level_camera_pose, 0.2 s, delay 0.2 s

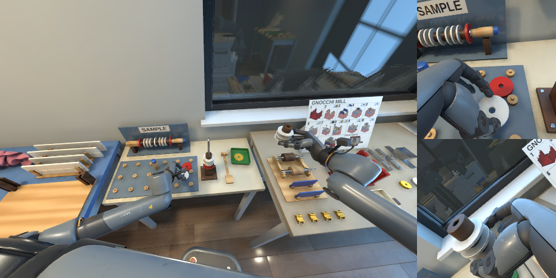R 300 405 379, -83 34 44, 51 13 85, 32, tips 17 13 123, 26 77 125, 6 45 63, -14 43 56. L -139 657 363, 39 90 16, 48 -5 -87, 22, tips 16 -18 123, 26 -69 124, 6 -44 64, -14 -42 57. Head 8 47. Camera 715, 0 73 68, 100 0 0
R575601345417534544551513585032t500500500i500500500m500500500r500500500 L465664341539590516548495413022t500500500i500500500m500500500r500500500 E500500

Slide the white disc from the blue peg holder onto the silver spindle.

R575601345417533544551513585017t504528495i498474493 L472641344541591512541494409007t501491499i499508498
